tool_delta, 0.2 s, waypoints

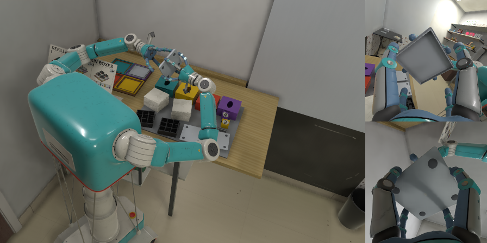R 25 819 1202, -75 0 66, -41 -78 -47, 117, tips 0 -67 124, 66 0 123, 0 64 124, -66 0 124. L -22 819 1240, 75 0 -66, -22 -94 -25, 126, tips 0 73 123, 73 0 123, 0 -72 124, -72 0 123. Base. Camera 2023, 7 70 71, 100 -9 0

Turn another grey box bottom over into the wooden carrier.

R501500501502500500485t500507502i487502502m499490502r512502503 L500500500501499501500i500500500m500500500r500500500 B500500500
